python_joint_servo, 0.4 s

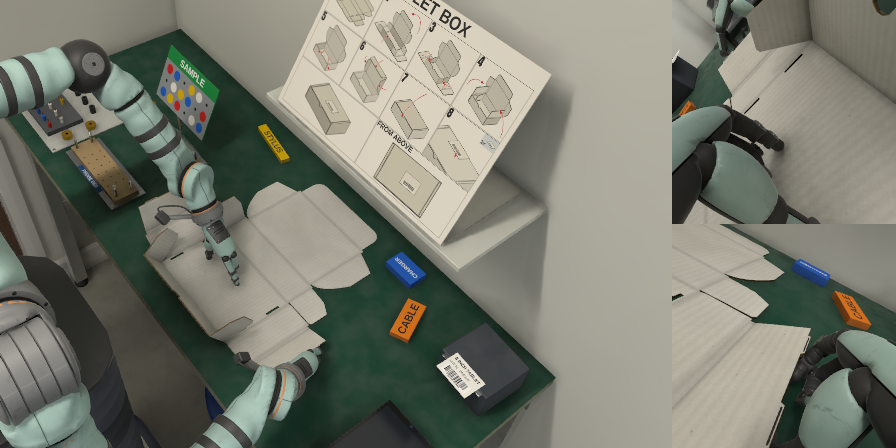R joints 0 26 -8 102 51 -58 33, 433 -245 2, 6 37 -93, 100 -3 6, 28, tips 13 11 90, 13 67 91, 5 37 62. L joints 89 26 -128 77 9 15 70, 452 25 13, 0 -1 -100, -10 100 -1, 53, tips 13 6 105, 13 -83 105, 5 -36 62. Torso joints 299. Base. Camera 11 -763 1216, 45 47 -76, 77 -63 6
right.servo_j([0.004, 0.449, -0.134, 1.783, 0.889, -1.014, 0.568])
right.gripper.move(0.028)
right.move_thumb(0.013, 0.011, 0.090)
right.move_index(0.013, 0.067, 0.091)
right.move_middle(0.005, 0.037, 0.062)
left.servo_j([1.548, 0.454, -2.228, 1.344, 0.150, 0.270, 1.222])
left.gripper.move(0.053)
left.move_thumb(0.013, 0.006, 0.105)
left.move_index(0.013, -0.083, 0.105)
left.move_middle(0.005, -0.036, 0.062)
torso.move(0.299)
base.move(0.000, 0.000, 0.000)

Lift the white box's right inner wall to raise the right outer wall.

right.servo_j([0.017, 0.361, -0.177, 1.818, 0.768, -1.064, 0.646])
right.gripper.move(0.029)
right.move_thumb(0.014, 0.011, 0.090)
right.move_index(0.013, 0.068, 0.092)
right.move_middle(0.005, 0.037, 0.063)
left.servo_j([1.533, 0.441, -2.236, 1.321, 0.146, 0.275, 1.219])
left.gripper.move(0.038)
left.move_thumb(0.014, -0.004, 0.106)
left.move_index(0.014, -0.070, 0.107)
torso.move(0.298)
